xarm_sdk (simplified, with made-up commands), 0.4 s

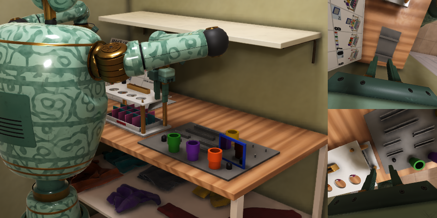R 390 -226 161, 2 1 -100, -41 -91 -2, 36. L 589 288 227, -1 0 -100, -95 32 1, 27. Base. Camera -1055 -1008 685, 83 44 -33, 47 -88 -1
right.set_servo_cartesian([390.4, -225.6, 160.7, -178.8, -0.5, -24.2])
right.set_gripper_position(277)
left.set_servo_cartesian([588.8, 287.6, 227.2, 179.5, -0.2, -108.9])
left.set_gripper_position(206)
base.move(0.0, 0.0, 0.0)

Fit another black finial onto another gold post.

right.set_servo_cartesian([351.0, -256.8, 88.9, -179.4, 0.1, -18.6])
left.set_servo_cartesian([589.0, 287.7, 227.1, 179.5, -0.2, -108.9])
base.move(-0.1, -0.1, 0.0)
